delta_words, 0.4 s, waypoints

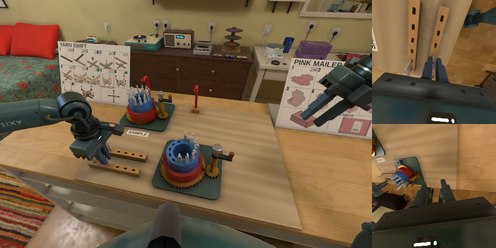R 330 265 308, -39 92 2, 91 38 -15, 34. L -266 433 298, 0 100 -1, -22 -1 -98, 10. Base. Head -6 43. Camera 509, 0 68 73, 100 0 0

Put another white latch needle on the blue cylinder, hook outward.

R up 1 near 1 tipaway 0 L up 14 tipaway 0 close 9 B499500500 E501500
